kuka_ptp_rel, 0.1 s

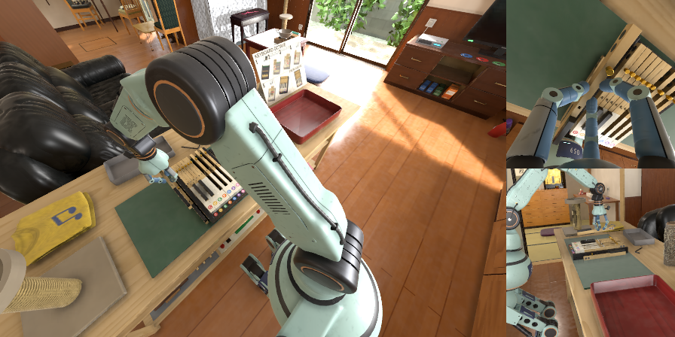R joints -17 28 90 -4 50 108, 505 158 122, 4 1 -100, 1 -100 -1, 20, tips 0 -11 147, 18 12 147, -17 12 147. Torso joints 195. Base. Camera 28 159 673, 41 -40 -82, -70 -71 0

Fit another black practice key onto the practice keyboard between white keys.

PTP_REL {A1 2.89, A2 -1.02, A3 1.70, A4 0.47, A5 -1.20, A6 -3.09}
GRIP(4.9)
